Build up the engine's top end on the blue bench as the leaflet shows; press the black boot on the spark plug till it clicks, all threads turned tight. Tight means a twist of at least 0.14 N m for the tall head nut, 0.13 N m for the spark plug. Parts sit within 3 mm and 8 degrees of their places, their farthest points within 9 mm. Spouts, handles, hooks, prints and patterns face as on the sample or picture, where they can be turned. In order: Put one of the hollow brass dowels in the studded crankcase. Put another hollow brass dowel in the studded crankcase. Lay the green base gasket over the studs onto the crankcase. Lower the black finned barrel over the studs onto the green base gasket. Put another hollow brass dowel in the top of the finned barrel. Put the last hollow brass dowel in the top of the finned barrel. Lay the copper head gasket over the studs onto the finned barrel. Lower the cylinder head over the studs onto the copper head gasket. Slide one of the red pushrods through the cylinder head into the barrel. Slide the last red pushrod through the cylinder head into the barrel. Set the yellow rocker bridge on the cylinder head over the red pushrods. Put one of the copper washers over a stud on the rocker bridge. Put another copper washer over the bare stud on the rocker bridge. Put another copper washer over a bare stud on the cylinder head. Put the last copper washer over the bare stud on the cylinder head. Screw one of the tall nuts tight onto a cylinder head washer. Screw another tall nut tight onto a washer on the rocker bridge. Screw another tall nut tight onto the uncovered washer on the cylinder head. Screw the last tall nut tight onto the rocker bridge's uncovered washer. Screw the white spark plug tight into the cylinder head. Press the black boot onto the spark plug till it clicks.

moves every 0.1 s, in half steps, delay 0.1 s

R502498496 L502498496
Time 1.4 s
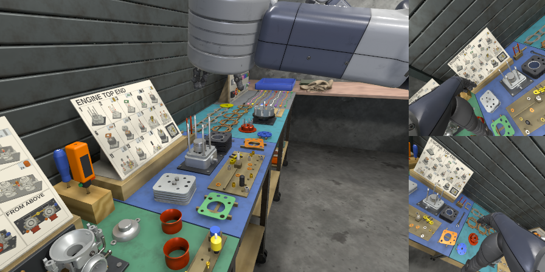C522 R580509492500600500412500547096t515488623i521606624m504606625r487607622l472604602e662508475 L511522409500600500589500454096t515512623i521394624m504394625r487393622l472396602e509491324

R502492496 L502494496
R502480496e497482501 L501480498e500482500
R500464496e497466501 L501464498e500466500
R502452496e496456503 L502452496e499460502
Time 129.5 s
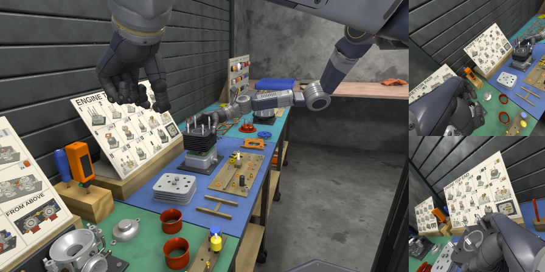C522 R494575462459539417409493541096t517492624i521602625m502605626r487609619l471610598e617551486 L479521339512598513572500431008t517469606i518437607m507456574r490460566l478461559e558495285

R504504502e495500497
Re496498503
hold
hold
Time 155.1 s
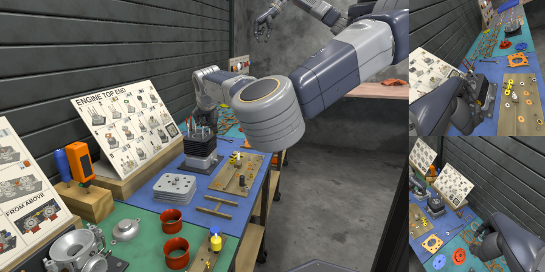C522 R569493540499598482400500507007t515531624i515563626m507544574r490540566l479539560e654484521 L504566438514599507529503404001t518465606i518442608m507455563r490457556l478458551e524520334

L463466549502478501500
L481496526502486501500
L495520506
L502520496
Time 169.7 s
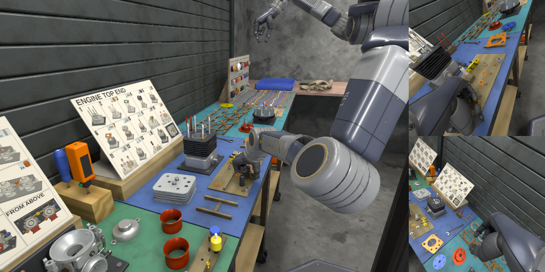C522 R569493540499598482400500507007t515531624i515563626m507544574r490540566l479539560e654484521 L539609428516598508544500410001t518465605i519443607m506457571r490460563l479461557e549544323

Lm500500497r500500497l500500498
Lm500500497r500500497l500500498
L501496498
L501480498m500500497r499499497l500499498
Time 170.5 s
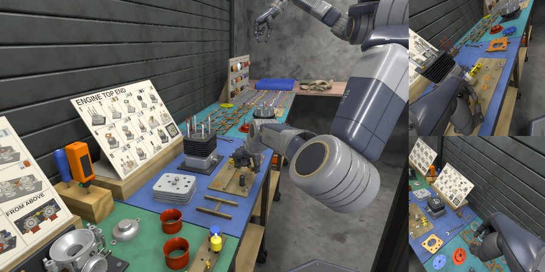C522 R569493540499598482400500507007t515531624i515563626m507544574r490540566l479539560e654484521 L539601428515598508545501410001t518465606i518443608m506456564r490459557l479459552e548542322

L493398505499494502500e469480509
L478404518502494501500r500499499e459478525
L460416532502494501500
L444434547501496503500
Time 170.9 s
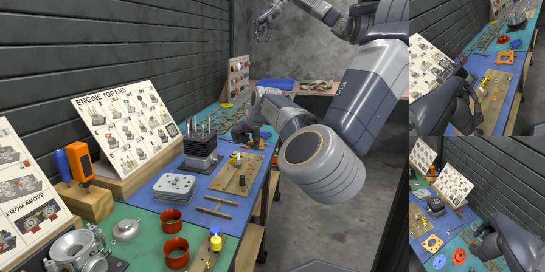C522 R569493540499598482400500507007t515531624i515563626m507544574r490540566l479539560e654484521 L536579430514599510549502413001t518465606i518443608m506455563r490458557l478459552e541538324

L433450557501496503500
L427458560502494501500e450462563
L427462560502494501500e455458563
L427462560502494501500e463458564
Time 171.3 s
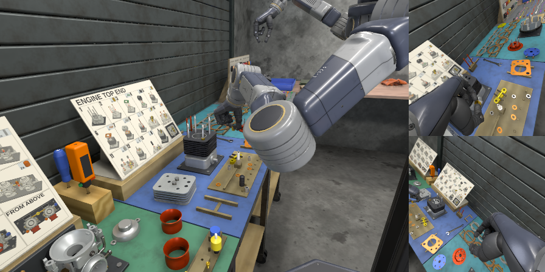C522 R569493540499598482400500507007t515531624i515563626m507544574r490540566l479539560e654484521 L521567442512599510552502415001t518465606i518443608m506455563r490458556l478458551e529531337

L425462559503494504500e469460565
L425464559503494504500e475460566
L427464560501494503500e481460568
L428464559501494503500e485460568
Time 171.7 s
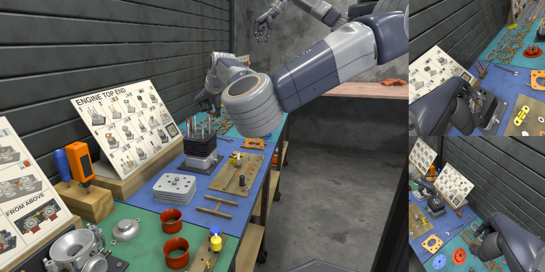C522 R569493540499598482400500507007t515531624i515563626m507544574r490540566l479539560e654484521 L504558457511599511556503417001t518465606i518443608m506455563r490458556l478458551e522521351

L435472553e491464565
L451494537504496502500e500482547
L471518519
L487532505501498503500
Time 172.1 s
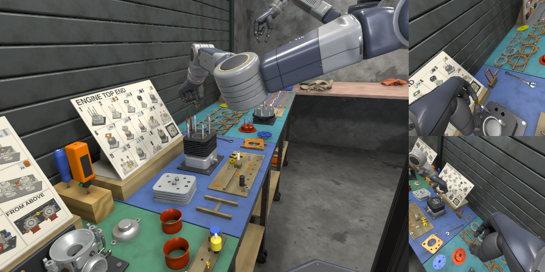C522 R569493540499598482400500507007t515531624i515563626m507544574r490540566l479539560e654484521 L490553469510599512558504419001t518465606i518443608m506455563r490458556l478458551e520514365

L498532499
L502520496
hold
hold
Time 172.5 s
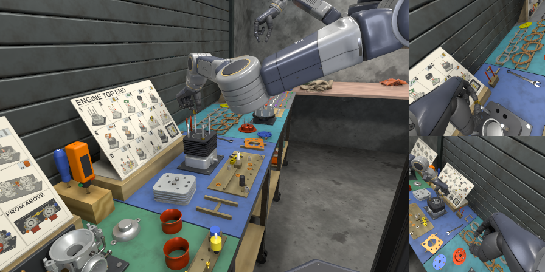C522 R569493540499598482400500507007t515531624i515563626m507544574r490540566l479539560e654484521 L488559470509599513559505419001t518465606i518443608m506455563r490458556l478458551e521516366

hold
hold
L501498494
L499502493
L500506496
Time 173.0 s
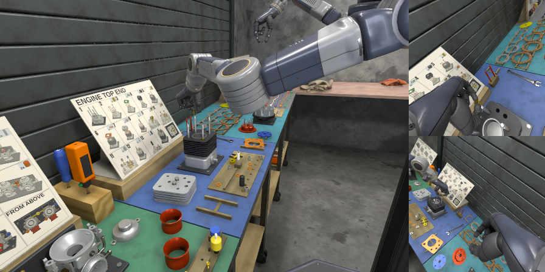C522 R569493540499598482400500507007t515531624i515563626m507544574r490540566l479539560e654484521 L488560469509599513559505419001t518465606i518443608m506455563r490458556l478458551e521516366

L501508498
L501508498
L502508496
L502510496
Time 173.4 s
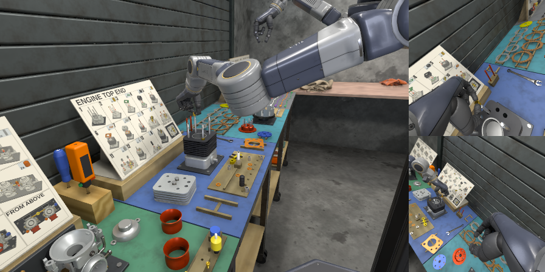C522 R569493540499598482400500507007t515531624i515563626m507544574r490540566l479539560e654484521 L488562470509599513559505419001t518465606i518443608m506455563r490458556l478458551e521517366

L502510496
L502510496
L502508496
hold
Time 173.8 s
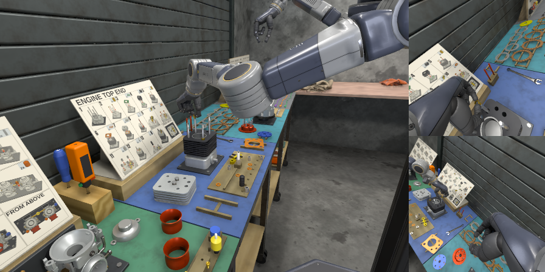C522 R569493540499598482400500507007t515531624i515563626m507544574r490540566l479539560e654484521 L488564469509599513559505419001t518465606i518443608m506455563r490458556l478458551e522518366

hold
hold
L501504498t501487493i503513492m500500501r500499501
L501510498t502480488i504519487
L502514496t503478486i505521485r500499500
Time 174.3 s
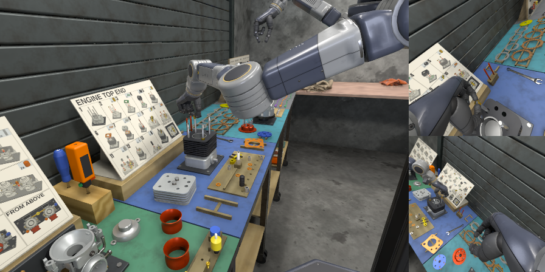C522 R569493540499598482400500507007t515531624i515563626m507544574r490540566l479539560e654484521 L488565469509599513559505419001t518465606i518443608m506455563r490458556l478458551e522519366

L502516496t503477485i505522484
L502514496m500500499
L502514496
L501514498
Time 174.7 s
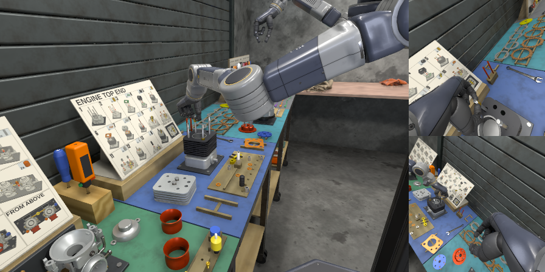C522 R569493540499598482400500507007t515531624i515563626m507544574r490540566l479539560e654484521 L488568469509599513559505419001t518465606i519443608m506455564r490457557l478458551e523520366

L501514498
L502514496e501500503
L502514496
L501512498
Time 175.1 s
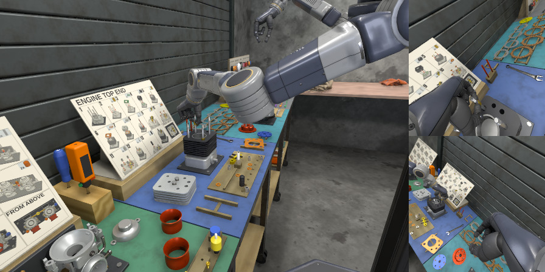C522 R569493540499598482400500507007t515531624i515563626m507544574r490540566l479539560e654484521 L488571469509599513559505419001t518465606i519443608m506455563r490457557l478458551e523521367

L502514496
L502514496
L501514498
L501514498
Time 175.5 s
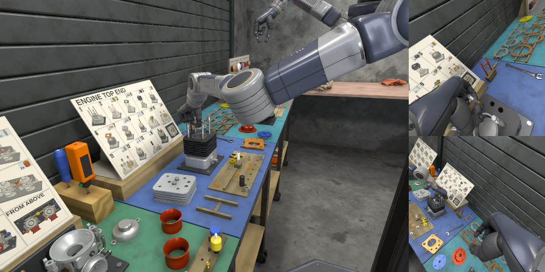C522 R569493540499598482400500507007t515531624i515563626m507544574r490540566l479539560e654484521 L488574469509599513559505419001t518465606i519443608m506455563r490457557l478458551e524522367

L502514496
L502514496
L502514496
L502518496
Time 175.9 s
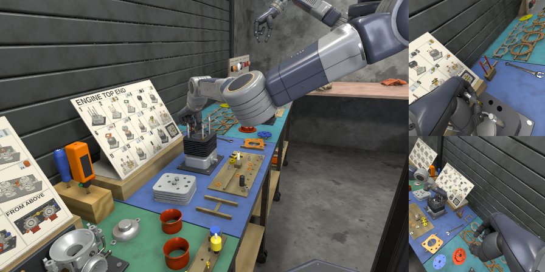C522 R569493540499598482400500507007t515531624i515563626m507544574r490540566l479539560e654484521 L488577469509599513559505419001t518465606i519443608m506455563r490457557l478458551e525524367

L502518496
L502518496
L502518496
L502518496
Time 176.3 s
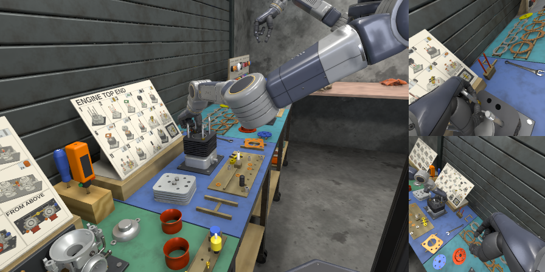C522 R569493540499598482400500507007t515531624i515563626m507544574r490540566l479539560e654484521 L488580469509599513559505419001t518465606i519443608m506455563r490457557l478458551e526525368

L502520496
hold
L502520496
hold
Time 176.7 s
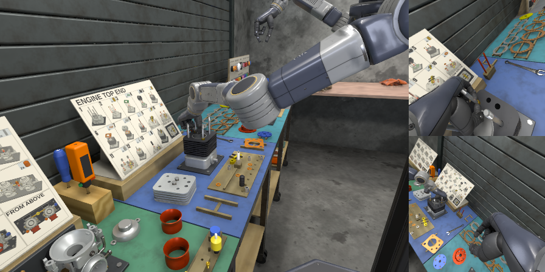C522 R569493540499598482400500507007t515531624i515563626m507544574r490540566l479539560e654484521 L488581469509599514559506419001t518465606i519442608m506455563r490457557l478458551e526525368

L502520496
L502518496t502482490i504518489
L500508496496500494500t500494497i501507497
L499498497494500490500t500501500i500499500
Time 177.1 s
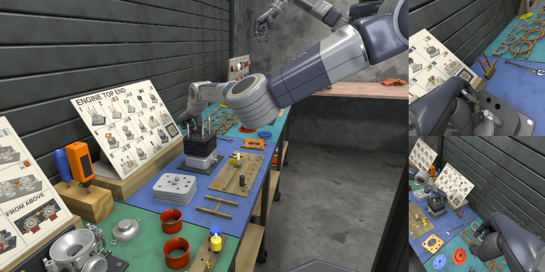C522 R569493540499598482400500507007t515531624i515563626m507544574r490540566l479539560e653484521 L488581470509599513559505419001t518465605i518443608m506455563r490457557l478458551e526525368

L499490497495500493500t500502500i500498500
L502484496t500504501i500496500
L502476496
L504476497t500501500i500497500m500501503r500501502l500501501e492486498
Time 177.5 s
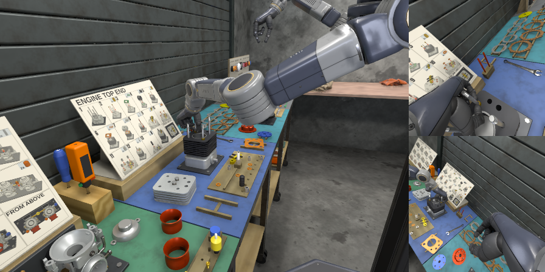C522 R568494540499598482400500507007t515531624i515563626m507544574r490540566l479539560e654484521 L488579470514599510559500419005t518468606i518440608m506455563r490457557l478458551e525524370

L504478497m500501506r500502504l500501504
L502482496m500500507r500501504l500501503
L501488498m500500506r500503504l501502504
Lm500500506r500502504l501501504
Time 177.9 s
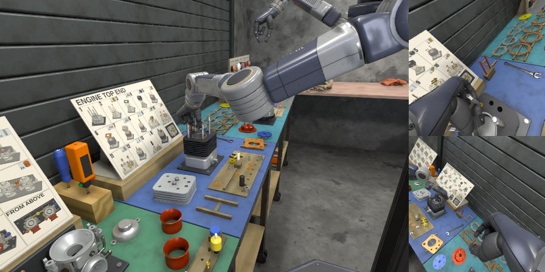C522 R569493540499598482400500507007t515531624i515563626m507544574r490540566l479539560e654484521 L488575469513599510559500419006t518468606i518438608m506456569r490459560l478460555e524521369

Ll501501504
hold
Lt500496501i500504500r500499503l500500502
Li500505500
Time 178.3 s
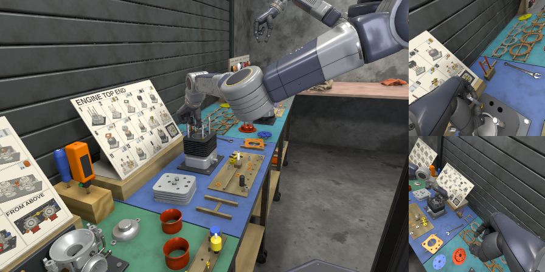C522 R569493540499598482400500507007t515531624i515563626m507544574r490540566l479539560e654484521 L488575470514599510559500419006t518468606i518438608m506457574r490461564l479461559e524521369

Lt499496500i500505500
Lt500497500i501505500
Lt500503500i501505500
Li501505500
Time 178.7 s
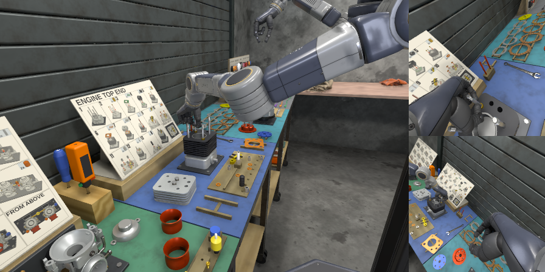C522 R569493540499598482400500507007t515531624i515563626m507544574r490540566l479539560e654484521 L488575469514599510559500419000t518464607i519444608m506457574r490460566l479461560e524521369

Lt500499498i500503498r500500499l500500499
Lt501494497i501505496m500500497r500500497l500500497
Lt501490495i501508494l501500497
Lt501492496m500500497r500500497
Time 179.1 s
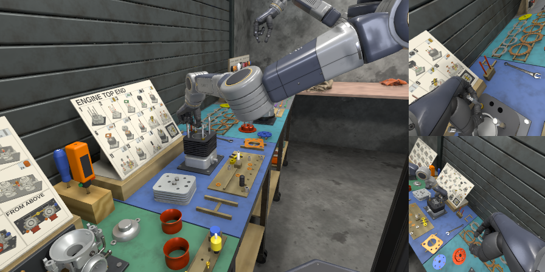C522 R569494540499598482400500507007t515531624i515563626m507544574r490540566l479539560e654484521 L488575470514599510559500419000t518465606i519446608m507456572r491460564l479461558e524521369

Lt501492496i502509494m500500497r500500497l501499497
Lm500500497
Lm500500497r500500497
L504504497m500500497r499500497l500500498
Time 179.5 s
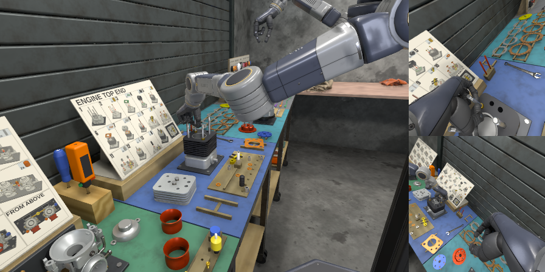C522 R569493540499598482400500507007t515531624i515563626m507544574r490540566l479539560e654484521 L488575469514599510559500419000t518464605i521446608m507456569r491460561l479460555e524521369

L504512497
R502498496 L504518497m500500497r500499497l500500498
L504524497
L503530495
